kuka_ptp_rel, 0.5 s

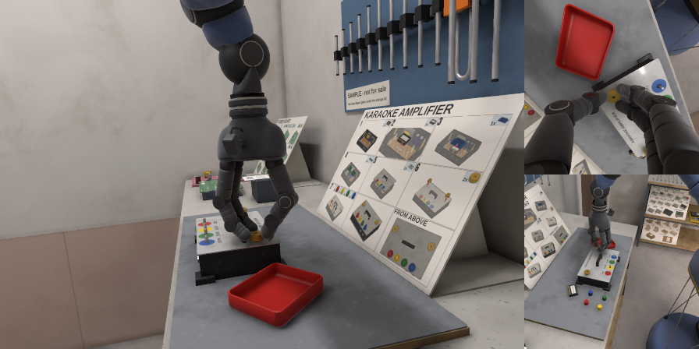R joints 130 35 -118 122 -70 26 42, 636 -154 85, 0 0 -100, -65 76 0, 12, tips 0 -18 176, 15 17 178, -15 17 177. Torso joints 451. Base. Camera 419 -614 252, 45 88 -16, 88 -46 -7

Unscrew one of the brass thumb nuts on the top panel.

PTP_REL {A1 2.51, A2 -1.22, A3 -3.39, A4 0.16, A5 3.56, A6 0.76, A7 -50.19}
GRIP(0.0)
SET_torso({t1 -1.0})
